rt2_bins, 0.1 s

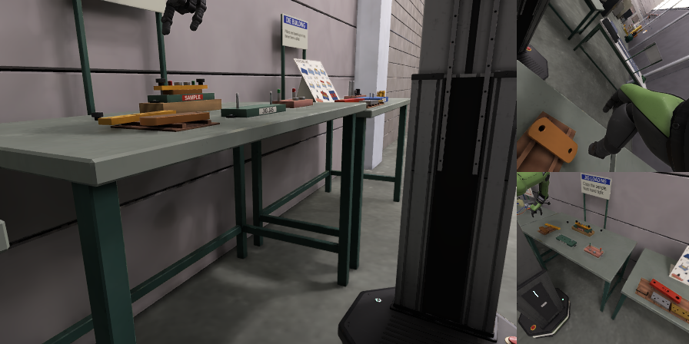R 448 -465 1059, 34 -3 -94, 7 100 -1, 45, tips 15 5 124, 15 87 126, 6 43 74, -10 40 66. Base. Camera 982 79 944, -80 -55 -24, -56 83 -2

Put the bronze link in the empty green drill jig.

0 129 128 121 128 128 128 136 128 128 128 128 128 128 128 128 128 128 128 128 128 128 128
